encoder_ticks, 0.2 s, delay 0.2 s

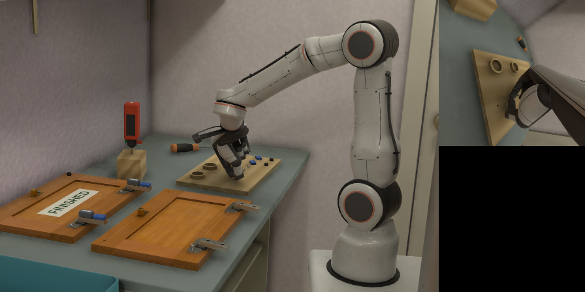R joints 31 -1 124 -66 54 48, 397 -354 820, -32 -14 -94, 41 -91 0, 0, tips 24 54 155, 26 77 157, 9 62 99, -14 58 88, -31 57 79. Torso joints 317. Camera 274 1383 1391, 10 -96 -26, -99 -11 3
2396,2038,3455,1292,2668,2589,0,24,54,155,26,77,157,9,62,99,-14,58,88,-31,57,79,317

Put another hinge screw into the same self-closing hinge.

2395,2028,3447,1301,2681,2565,0,24,57,153,26,75,155,9,62,97,-14,59,86,-30,57,78,317
